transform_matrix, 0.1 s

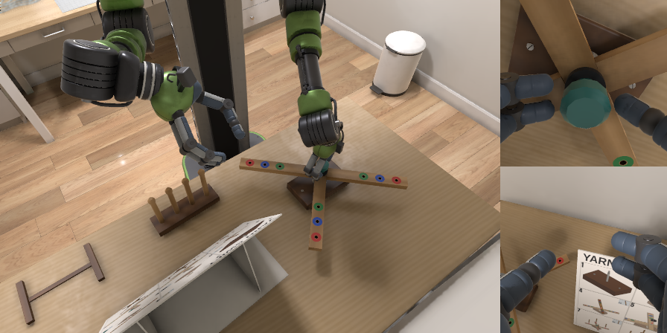R 663 -139 441, 64 51 -57, 62 -79 0, 47, tips 0 -33 146, 12 31 146, -12 32 147. L 545 148 92, -1 -1 -100, -52 85 0, 45, tips 0 31 129, 12 -30 131, -12 -30 130. Base. Camera 1039 -211 874, -58 17 -80, 33 94 -4
right matrix: 0.455 0.616 0.643 0.663 0.352 -0.788 0.506 -0.139 0.818 -0.004 -0.575 0.441; gripper: 0.047; thumb: 0.000 -0.033 0.146; index: 0.012 0.031 0.146; middle: -0.012 0.032 0.147
left matrix: -0.852 -0.524 -0.009 0.545 -0.524 0.852 -0.007 0.148 0.011 -0.001 -1.000 0.092; gripper: 0.045; thumb: 0.000 0.031 0.129; index: 0.012 -0.030 0.131; middle: -0.012 -0.030 0.130
base: 0.000 0.000 0.000

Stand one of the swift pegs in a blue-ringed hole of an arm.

right matrix: 0.455 0.616 0.643 0.663 0.351 -0.788 0.506 -0.139 0.818 -0.004 -0.575 0.441; thumb: 0.000 -0.032 0.146; middle: -0.012 0.032 0.146
left matrix: -0.852 -0.524 -0.009 0.544 -0.524 0.852 -0.007 0.148 0.011 -0.001 -1.000 0.102
